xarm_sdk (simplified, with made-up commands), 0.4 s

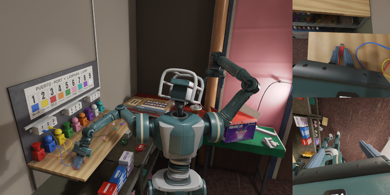R 303 -286 415, 0 0 -100, 0 -100 0, 110. L 5 611 16, -49 30 -82, 54 84 -1, 16. Base. Camera -990 238 827, 94 -4 -35, -5 -100 0
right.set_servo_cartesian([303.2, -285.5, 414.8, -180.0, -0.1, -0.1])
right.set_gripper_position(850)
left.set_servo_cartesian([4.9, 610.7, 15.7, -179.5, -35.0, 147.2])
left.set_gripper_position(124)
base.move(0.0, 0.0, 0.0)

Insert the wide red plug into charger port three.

left.set_servo_cartesian([6.1, 606.3, 44.8, -179.5, -35.0, 145.2])
left.set_gripper_position(0)
